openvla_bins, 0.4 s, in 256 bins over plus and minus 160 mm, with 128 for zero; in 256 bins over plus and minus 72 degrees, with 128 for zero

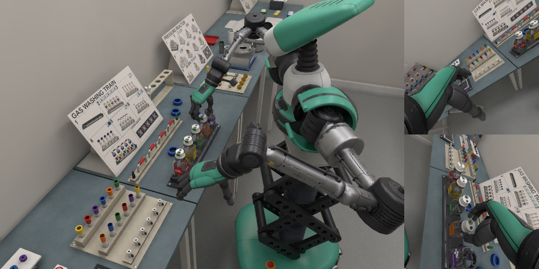R 3 -78 1343, 2 77 64, -81 38 -45, 40, tips 15 19 125, 24 74 125, 6 74 125, -10 40 66, -21 39 60. L 13 151 797, 3 79 62, 94 20 -29, 96, tips 15 12 123, 21 -106 124, 4 -106 125, -13 -107 122, -28 -104 102. Base. Camera 908, -2 -79 -62

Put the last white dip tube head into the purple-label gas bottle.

96 84 136 128 149 144 111 128 128 128 127 129 129 128 129 128 128 128 128 128 128 128 128 128 128 128 128 128 255 128 128 128 128 128 128 128 128 128 128 128 128 128 128 128 128 128 128
